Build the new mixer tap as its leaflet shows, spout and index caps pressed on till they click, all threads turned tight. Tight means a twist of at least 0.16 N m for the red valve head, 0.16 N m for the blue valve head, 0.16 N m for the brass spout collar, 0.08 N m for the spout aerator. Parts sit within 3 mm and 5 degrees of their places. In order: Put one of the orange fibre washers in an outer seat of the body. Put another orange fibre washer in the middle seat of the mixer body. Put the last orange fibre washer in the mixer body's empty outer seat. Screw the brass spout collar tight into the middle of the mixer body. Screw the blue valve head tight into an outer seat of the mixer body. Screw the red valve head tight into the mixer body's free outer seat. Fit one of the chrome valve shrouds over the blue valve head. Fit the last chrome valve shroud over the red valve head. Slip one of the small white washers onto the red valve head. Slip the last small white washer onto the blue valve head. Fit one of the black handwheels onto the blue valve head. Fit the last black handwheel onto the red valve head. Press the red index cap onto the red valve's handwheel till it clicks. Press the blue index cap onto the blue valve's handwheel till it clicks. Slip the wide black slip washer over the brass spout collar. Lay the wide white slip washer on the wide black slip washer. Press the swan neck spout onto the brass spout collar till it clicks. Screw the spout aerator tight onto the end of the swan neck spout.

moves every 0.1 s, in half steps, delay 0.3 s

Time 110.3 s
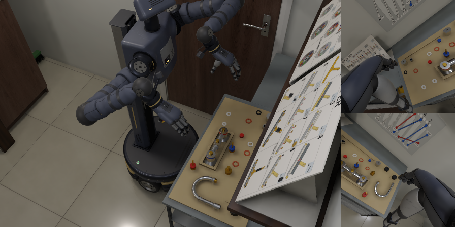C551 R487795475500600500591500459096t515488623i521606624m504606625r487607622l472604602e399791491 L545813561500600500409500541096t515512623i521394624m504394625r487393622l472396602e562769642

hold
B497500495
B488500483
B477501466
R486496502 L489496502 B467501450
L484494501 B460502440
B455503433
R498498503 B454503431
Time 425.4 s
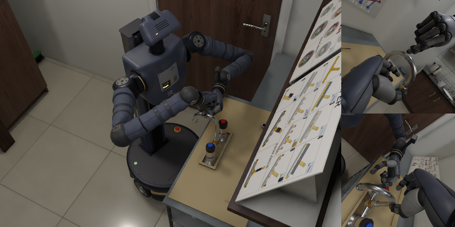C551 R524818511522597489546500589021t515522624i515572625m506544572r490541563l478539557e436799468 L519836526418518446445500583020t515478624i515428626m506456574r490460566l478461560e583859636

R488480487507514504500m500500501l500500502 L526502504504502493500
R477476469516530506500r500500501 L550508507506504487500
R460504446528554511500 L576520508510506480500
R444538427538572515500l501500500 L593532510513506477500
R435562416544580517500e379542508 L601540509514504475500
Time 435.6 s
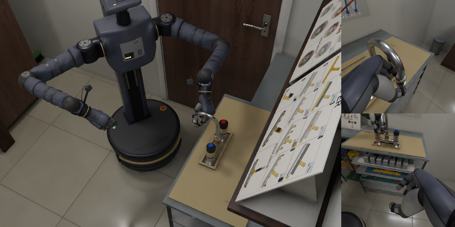C551 R409852529530587540580500440020t515522624i515572625m506543574r490541566l479539559e309817569 L511848519451582470447500585011t516472624i516438625m506455563r490457556l478458551e548829628

L502490501
L502492501
L500492500
L500490500
L499492502
hold
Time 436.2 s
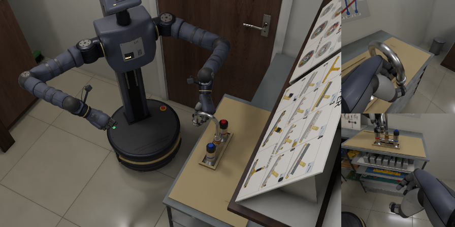C551 R409852529530587540580500440020t515522624i515572625m506543574r490541566l479539559e309817569 L511846518451582470447500585011t516472624i515438625m506455564r490457556l478458551e548828628

Li501508498
hold
hold
L496500505502462501500e495504491
L494500508502426501500
L492498508500408500500t501491498i501510497
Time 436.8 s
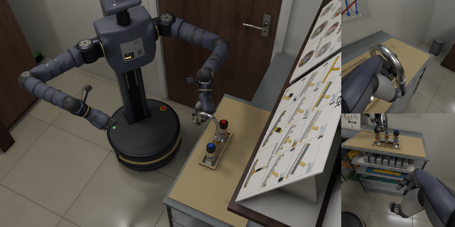C551 R409852529530587540580500440020t515522624i515572625m506543574r490541566l479539559e309817569 L511845518452582468445500583011t516472624i515437625m506455564r490457556l478458551e548828628

L491498507501398498500t501490498i501512497
L490498504499392497500t501488497i502513496m500500499
L488498504499392497500t501486496i502515495e405484396
L487500501500400500500t502484496i503516495e402468407
Re500500500 L487500499502414501500t503482495i503517494e411416428
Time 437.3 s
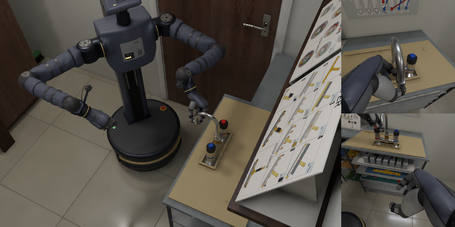C551 R409852529530587540580500440020t515522624i515572625m506543574r490541566l479539559e309817569 L510845519490582444402500518011t515472624i515438625m506455563r490457556l478458551e537827612

L489500500503422499500e409380443
L494498498501428498500e404396456
L495498496500436500500e402434464
L497498497502442501500t501484495e400464469
L497498497502448501500t501487497i502514496e395482472
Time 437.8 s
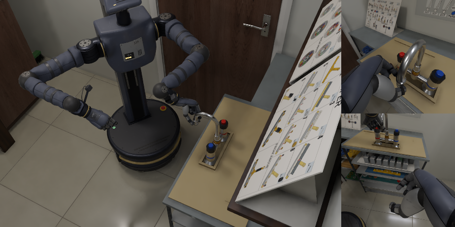C551 R409852529530587540580500440020t515522624i515572625m506543574r490541566l479539559e309817569 L509845519536582455422500437010t516471624i516438625m506455563r490457556l478458551e513807594

L499500497500466500500t501489497i501511496
L500504500t501492498i501508498
hold
L502504501499500502500
Lt500490497i501510497
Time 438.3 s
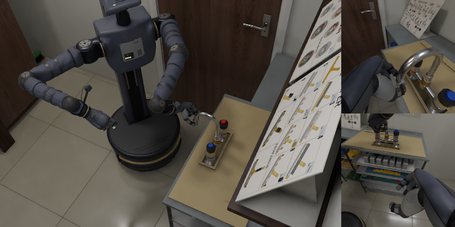C551 R408852529530587540580500440020t515522624i515572625m506543574r490541566l479539559e309817569 L509845519548582469445501416010t516471624i515437625m506455563r490457556l478458551e493803588

Lt500488497i501511496
Lt500490498i501510497
L500500500t501496499i501504499
L502498501500504500500t500501500i500499500
L503500503500524500500t500502500i500498500e549490512
L505500504500544500500t500503500i500497500
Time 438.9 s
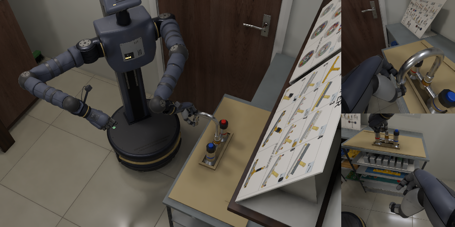C551 R409852529530587540580500440020t515522624i515572625m506543574r490541566l479539559e309817569 L509845519548582469446500416011t516472624i515438625m506455563r490457556l478458551e493803588

L507500505500556500500t500504500i500496500
L507500503500564500500t500504500i500494500m500500502r500502503l500500502
L507502503499578502500t500502500m500502507r500502506l501502505
L509500504499594502500t499500500i500497500m500502508r500502506l500502503
L511500505500602500500m500501508r500500503l501502505
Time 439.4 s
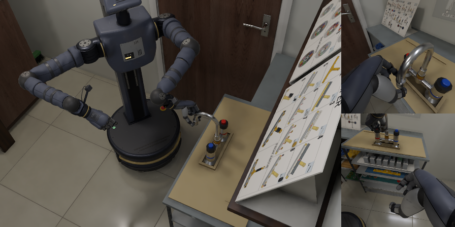C551 R409851529530587540580500440020t515522624i515572625m506543574r490541566l479539559e309817569 L510845519532582452417500445018t516477624i515432625m506455563r490458556l478458551e511797596

L512500503500606500500m500500503r500500502l500500503
L512500498502608501500i500501500m500500502r500500502
L509500495502602501500t500495500i500505500m500499503r500500504l500501503e575524592
L507502494500586500500e546512567
L505500493497570501500t500495500i500505500r500500502e524504540
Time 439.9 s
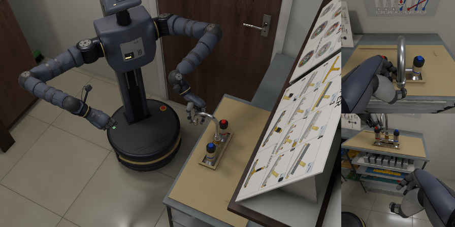C551 R409851529530587540580500440020t515522624i515572625m506543574r490541566l479539559e309817569 L511845519480582447406500535019t515477624i515429625m506457572r490460563l478460558e541798620

L505500493499562502500t500495500i500505500
L504498495499544502500i500503500
L503498497497520501500t500499499
L503500499500506500500t500494498i501507498m500500498r500500499l501499499
L500500500500500500500t501488496i502512496m500500497r500500497l501499497
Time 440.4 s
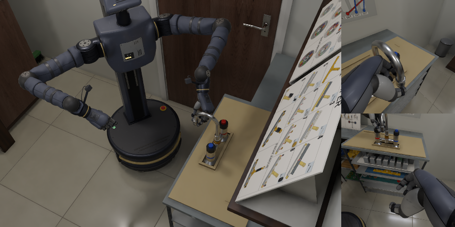C551 R409852529530587540580500440020t515522624i515572625m506543574r490541566l479539559e309817569 L511845519452582469445500584011t515471625i515434626m506456575r490460566l478461560e548801630

L497500501501482498500t501485496i502514496e499500497
L498502506503458499500t501485496m500500497r500500497e498510490
L495500507500442500500i501513496m500500497r500500497l501500498e495524481
L494500504500430500500m500500497l501500498
L494500504500414500500t501487496m500500497r500500497l500500498
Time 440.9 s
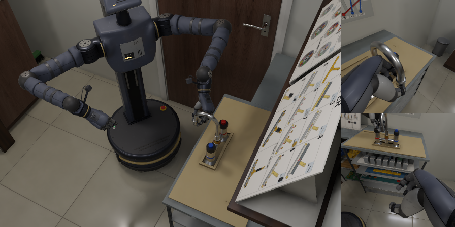C551 R409851529530587540580500440020t515522624i515572625m506543574r490541566l479539559e309817569 L511845519456582464436499577009t515470624i516436625m506456571r490460563l479460557e548802630

L491500505500400500500m500500497r500500497l500500498
L490500502500396500500e413482401
L488500502500396500500t501486496m500500497r500499497l500499498e394478400
L489498500501394498500e380492403
L490498498501400498500e378512413
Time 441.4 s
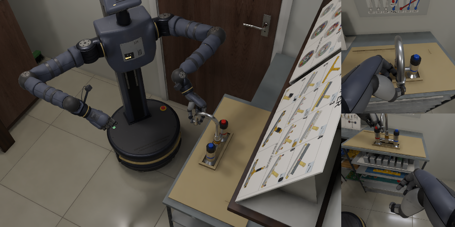C551 R409852529530587540580500440020t515522624i515572625m506543574r490541566l479539559e309817569 L510845519496582443400499506010t515471624i515437625m506456567r490460559l479460554e535802612

L493500497500418500500m500499497r500499499l500499498e395520435
L494502498502434501500e403510453
L496500498502442501500t502489497i502510497m500500499e398496464
L498498499500462500500t500495499i500504499m500501501l500500501
L500498500500490500500t499500500i500499500m500500502r500501500
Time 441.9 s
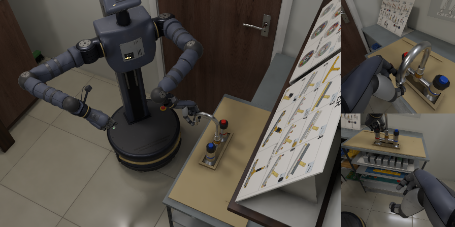C551 R409852529530587540580500440020t515522624i515572625m506543574r490541566l479539559e309817569 L509845519540582459428500430010t515471624i515437625m507455563r490458557l478459551e505803592

L505500504500524500500t499502500i500498500m500500502
L507498505498550499500t499503500i500497500m500500501l500501501
L508498506500564500500t499504500i500496500
L510500506500576500500t500504500m500501503r500500503l501502502e600462561
L511500505499592502500m500500506r500501504l501501504e611468577
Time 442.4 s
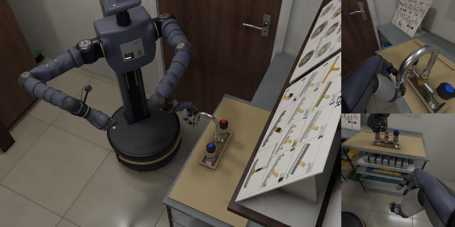C551 R409852529530587540580500440020t515522624i515572625m506543574r490541566l479539559e309817569 L509845519540582458427500432013t515473624i515434625m507455565r490459557l478459552e505800592

L511500505501602503500i500499500m500501507r499499505l501501503e614480591
L512500503502604501500m500500506r500500505e608496599
L512500498500604500500m500501503r500500504l500500502e596512598
L509500495500604500500t500498500i500502500m499500503r500501504l500500504e581524592
L507500494500592500500t500495500i500505500e556522573
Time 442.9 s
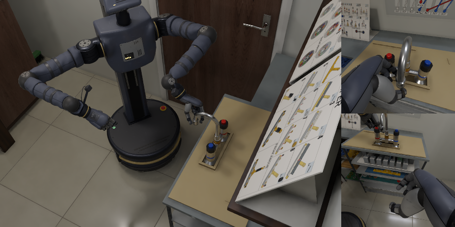C551 R409851529530587540580500440020t515522624i515572625m506543574r490541566l479539559e309817569 L510845519494582443400500510018t515477624i515430625m507457572r490459562l479461556e533793613

L506500496499574502500e532512548
L507500494499562502500t500495500i500505500
L505498493499552502500t500496500i500501500
L504498495498530499500t500496500
L503498497498510499500t500496499i500506499m500500499
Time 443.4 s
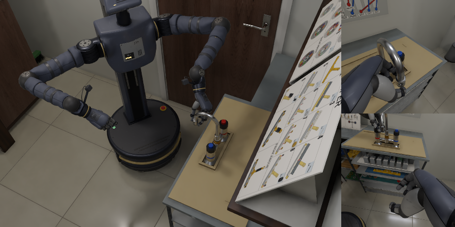C551 R409851529530587540580500440020t515522624i515572625m506543574r490541566l479539559e309817569 L511845519456582464437499577012t515472624i515433626m506457574r490460566l478461560e547798630

L500500500t501491497i501511497m500500497r500499498l501500498
L500502500500490500500t501486495i502515495r500500497
L498502504503468499500m500500497l501500497e498500495
L495500507503448499500t501485496m500500497r500500497l501500497e497516486
L495500507500438500500t502487497i502512497m500500497r500500497e491518475
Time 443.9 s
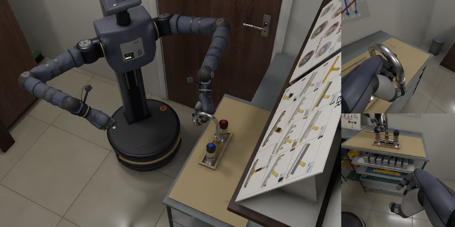C551 R409852529530587540580500440020t515522624i515572625m506543574r490541566l479539559e309817569 L511845518452582469445500584010t515471624i515436625m506457572r490460564l479461558e547800631

L493500506498424499500t502486496i502514496m500500497r500500497l500500498e472500454
L491500505500408500500m500500497r500500497l500500498e446484426
L490498502500398500500m500500497l500500498e422476407
L489498500500394500500m500500497r500499497l500499498e402486397
L489500500500394500500e386492399
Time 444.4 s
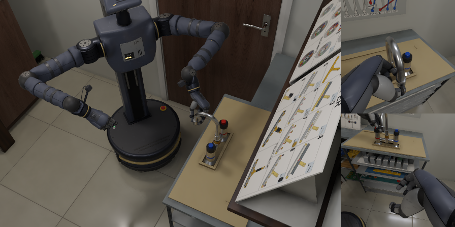C551 R409852529530587540580500440020t515522624i515572625m506543574r490541566l479539559e309817569 L510845519480582446406500535009t515471624i516436625m506457568r490460560l479461555e541800620

L490500498500396500500m500499497l500499498e378502408
L490498498501410498500e384516424
L493500497503426499500t503485496r499499499l500499499e400526443
L494502498502436501500e402518455
L496500498500452500500t502492498i501508498r500499500e414504468
